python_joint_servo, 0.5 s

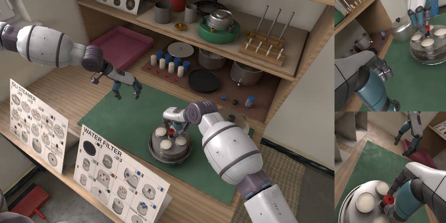R joints 89 45 -77 107 87 -56 -23, 647 -46 164, 0 1 -100, 20 98 0, 11, tips 18 36 153, 26 78 154, 9 56 86. L joints 126 63 -122 113 81 -32 10, 674 244 187, 0 0 -100, -73 68 0, 63, tips 21 -16 153, 34 -100 155, 9 -100 155. Torso joints 484. Base. Camera 201 -303 926, 53 34 -77, 58 -82 3
right.servo_j([1.548, 0.794, -1.346, 1.868, 1.513, -0.970, -0.397])
right.gripper.move(0.011)
right.move_thumb(0.018, 0.036, 0.153)
right.move_index(0.026, 0.078, 0.154)
right.move_middle(0.009, 0.056, 0.086)
left.servo_j([2.199, 1.093, -2.132, 1.964, 1.417, -0.566, 0.176])
left.gripper.move(0.063)
left.move_thumb(0.021, -0.016, 0.153)
left.move_index(0.034, -0.100, 0.155)
left.move_middle(0.009, -0.100, 0.155)
torso.move(0.484)
base.move(0.000, 0.000, 0.000)

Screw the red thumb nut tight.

right.servo_j([1.548, 0.794, -1.346, 1.868, 1.512, -0.971, -0.396])
right.gripper.move(0.019)
right.move_thumb(0.014, 0.031, 0.152)
right.move_index(0.031, 0.083, 0.154)
left.gripper.move(0.064)
left.move_middle(0.009, -0.099, 0.155)
